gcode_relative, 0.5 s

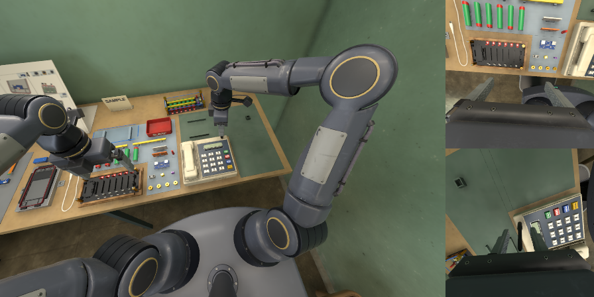R 456 -96 99, -1 -1 -100, -97 25 1, 45. L 301 265 178, 0 0 -100, 0 -100 0, 110. Base. Head -12 57. Camera 40 -14 607, 53 -11 -84, -20 -98 0

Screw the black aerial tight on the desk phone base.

T1 G91 G1 X-20.9 Y-43.6 Z83.8
T2 G91 G1 X0.0 Y0.3 Z-0.1
